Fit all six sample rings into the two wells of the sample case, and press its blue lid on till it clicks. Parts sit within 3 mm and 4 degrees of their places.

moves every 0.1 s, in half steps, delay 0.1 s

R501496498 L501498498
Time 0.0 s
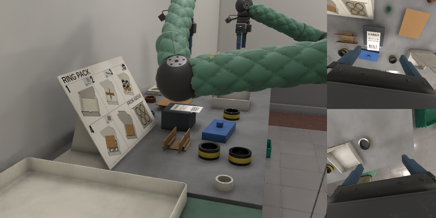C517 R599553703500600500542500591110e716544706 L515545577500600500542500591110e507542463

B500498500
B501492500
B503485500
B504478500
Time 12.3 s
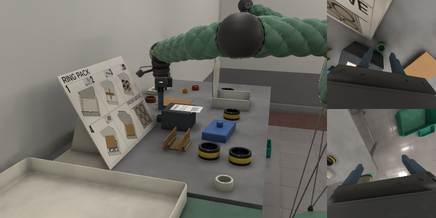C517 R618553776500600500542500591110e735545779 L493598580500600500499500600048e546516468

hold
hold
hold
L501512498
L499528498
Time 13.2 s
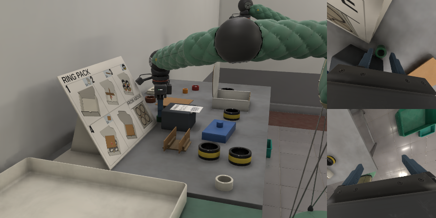C517 R618553776500600500542500591110e735545779 L493607580500600500498500600048e545519469

L501508498e493508512
Re490498501
hold
L499494498502500501477
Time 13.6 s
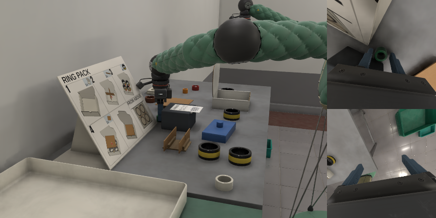C517 R618553776500600500542500591110e735545780 L493610580500600499498501600048e544519470

hold
hold
hold
hold
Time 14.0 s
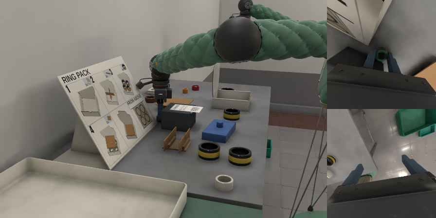C517 R618553776500600500542500591110e736544780 L493609580500600500498500600033e544519469

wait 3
L501482498
L501462498
L502432499
L501410504500502500500
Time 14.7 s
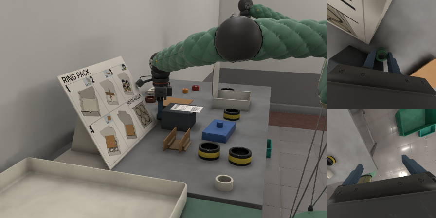C517 R618553776500600500542500591110e736544780 L493606580500600501498499600033e545518468

L501404525
L499412550499502498500
L499442579e461472577
L500470599500502500500e454478596
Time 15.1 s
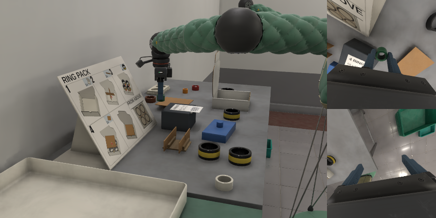C517 R618553776500600500542500591110e736544780 L493587586500600501500499600033e544512471

L504488607501504502500e455492599
L506496606e458498603
L509498609500502500500e460500611
L509496608500502500500e465500609
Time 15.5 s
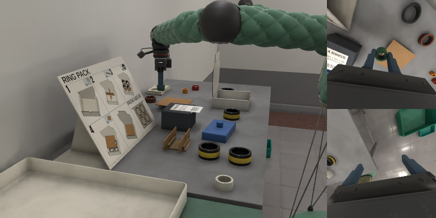C517 R618553776500600500542500591110e736544780 L493583609500600500502500600033e535508490

L509496608e470504610
L506496606502502501500e474504611
L504496607502504501500
L503496609
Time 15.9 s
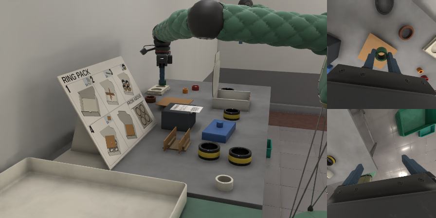C517 R618553776500600500542500591110e736544780 L495583633500600500503500600033e529507512

L501498610500502500500
L498498606501502502500e493512618
L495496603e498508621
L490496594501502502500e502512615
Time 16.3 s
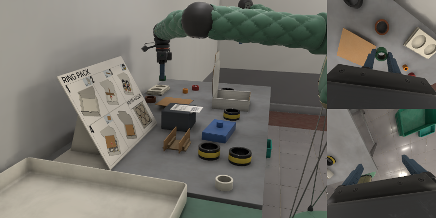C517 R618553776500600500542500591110e736544780 L495583658500600500505500600033e527509536

L488496584e506518606
L486498576502502499500e509518601
L483500567
L484504556501502502500
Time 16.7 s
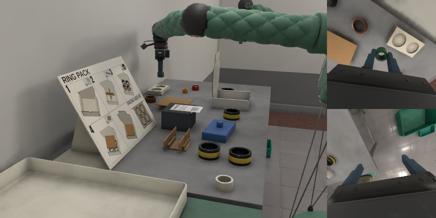C517 R618553776500600500542500591110e735544780 L492583677501600500506500600033e528510556

L486514547501502502500
L488522539
L489532530
L490540524501502502500
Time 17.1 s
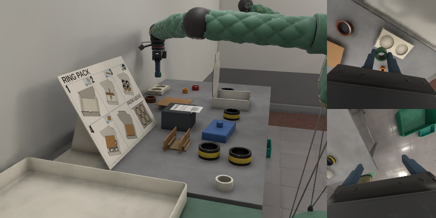C517 R618553776500600500542500591110e736544780 L489587689501600500507500600033e530514569

L494548514e511540547
L498552507e510538537
L501540502e508530531
L501524498
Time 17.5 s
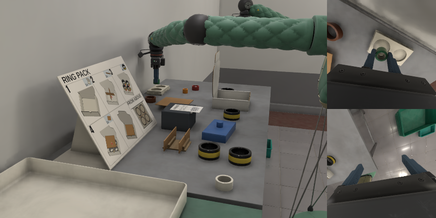C517 R618553776500600500542500591110e735544780 L487597693500600500508500600033e531520575

L501510496
L501508496
hold
L501498498
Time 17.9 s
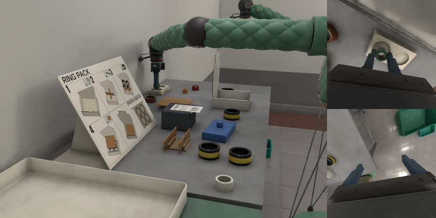C517 R618553776500600500542500591110e736544780 L487602693500600500508500600033e531522576

hold
L501496498
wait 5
L501496496
hold
hold
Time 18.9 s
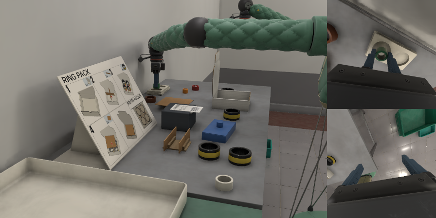C517 R618553776500600500542500591110e736544780 L487602693500600500508500600033e531522575

hold
L501498498
L503502497
L503506497
L501506496
L501506498
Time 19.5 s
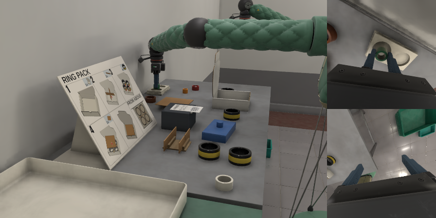C517 R618553776500600500542500591110e736544780 L487603693500600500508500600033e531522575

L501506498
L501506498
L501506498
L501506498
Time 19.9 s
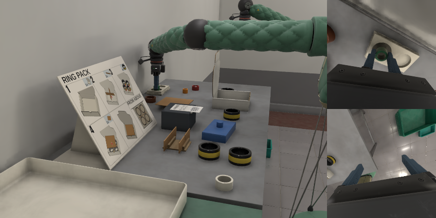C517 R618553776500600500542500591110e736544780 L487605693500600500508500600033e531524576

hold
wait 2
L501496498500500500514
L501496498500500500509
hold
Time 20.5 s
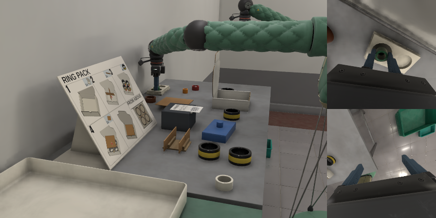C517 R618553776500600500542500591110e736544780 L487606693500600500508500600033e531524576

hold
hold
hold
hold
hold
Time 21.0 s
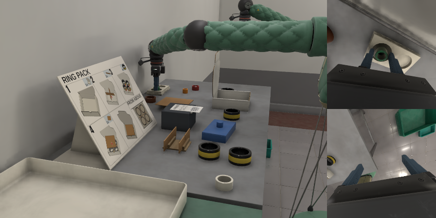C517 R618553776500600500542500591110e736544780 L487606693500600500508500600042e531524576

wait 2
L501484498
L503468497
L517448493
L537438490500500500508e499472498
L564450493e500470492
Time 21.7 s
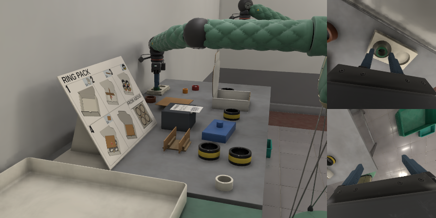C517 R618553776500600500542500591110e736544780 L489601693500600500508500600042e531521574

L588470497e500484492
L594488503e501500504
L592494510e504502514
L582498513e505502519
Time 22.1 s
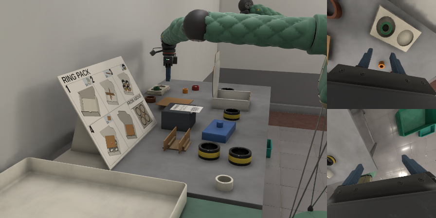C517 R618553776500600500542500591110e736544780 L506593692499600500508500600050e530515569

L572500512e505508519
L560500508e505508519
L549504503e504512524
L536506503e505512517
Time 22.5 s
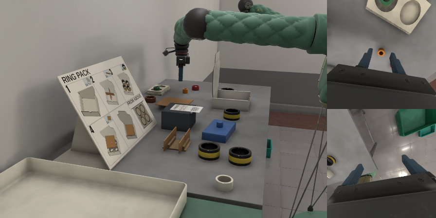C517 R618553776500600500542500591110e735544780 L521594695499600500508500600050e530513570

L525510499e503518520
L514512498e503520518
L506510498e503518518
Re485518500 L501510498e504516515
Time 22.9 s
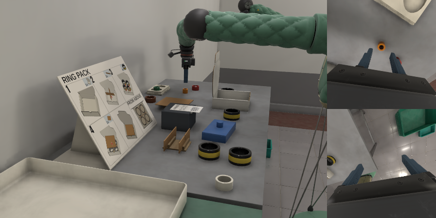C517 R618553776500600500542500591110e735544780 L527596696500600500508500600050e530514571

L501504498
hold
hold
hold
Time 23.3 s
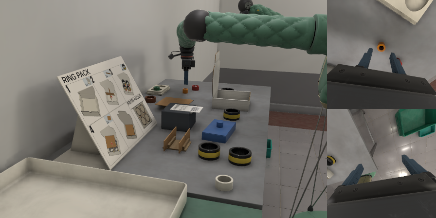C517 R618553776500600500542500591110e735545780 L527598696500600500508500600050e530515571

L499510496
L497526497502500499490
L498538499
L499542498500500500500
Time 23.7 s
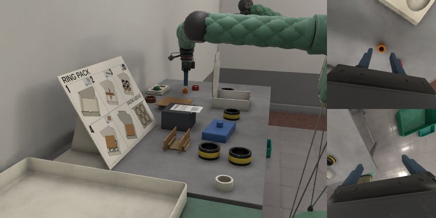C517 R618553776500600500542500591110e735545780 L527601696500600500508500600050e530517571

L501530498
L501520498e505518517
L501506498e505508517
hold
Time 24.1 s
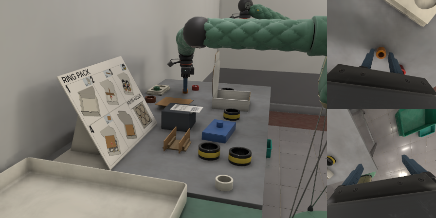C517 R618553776500600500542500591110e735545780 L526609696500600500508500600040e530521572

hold
L501498498500500500479
hold
hold
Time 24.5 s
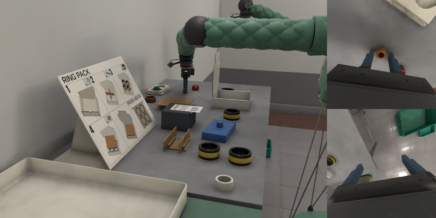C517 R618553776500600500542500591110e735544780 L526609696500600500508500600040e531521573

hold
hold
hold
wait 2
L501482498
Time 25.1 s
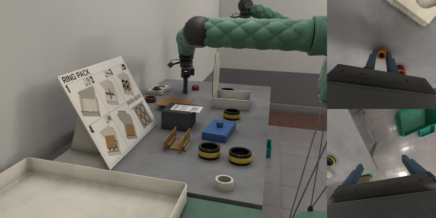C517 R618553776500600500542500591110e735544780 L526609696500600500508500600027e530521573

L499464498
L494440502
L484422509
L460426521e511478532
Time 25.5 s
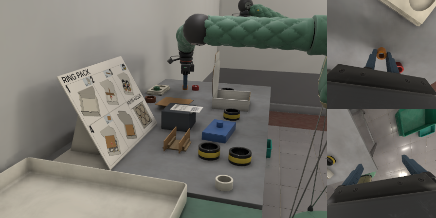C517 R618553776500600500542500591110e735544779 L526602696500600500508500600027e530518572

L441444533e516488550
L431468535e517506564
L432486533e519516561
L435496526
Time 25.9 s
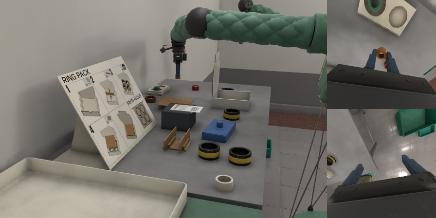C517 R618553776500600500542500591110e735544779 L514590703501600500508500600027e533514578

L441498520
L450500516
L458504512
L463510510
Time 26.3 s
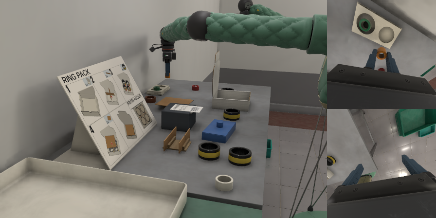C517 R618553776500600500542500591110e735545780 L501591708501600500508500600027e535516586

L471512506
L478516502
L486518502e516522537
L494520500
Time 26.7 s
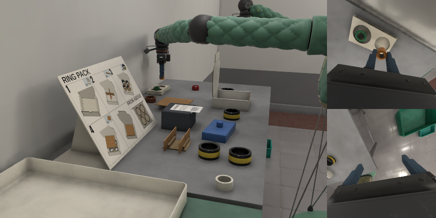C517 R618553776500600500542500591110e735545780 L494594710500600500508500600027e537520591

L498514499
L501510496
L501504496
hold
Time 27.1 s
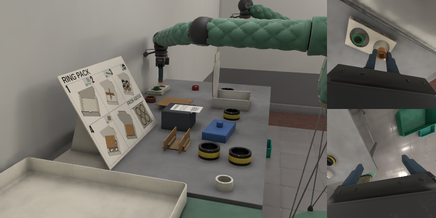C517 R618553776500600500542500591110e735545780 L493598711500600500508500600027e537522592

L501498498
hold
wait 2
L501500496
L501504496
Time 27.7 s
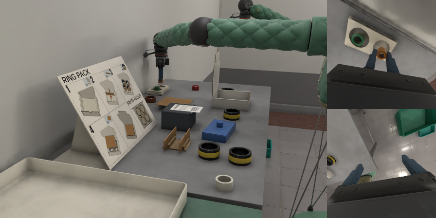C517 R618553776500600500542500591110e735545780 L493599711500600500508500600027e537522592

L501506498
L501506498
L503506497
L503506497
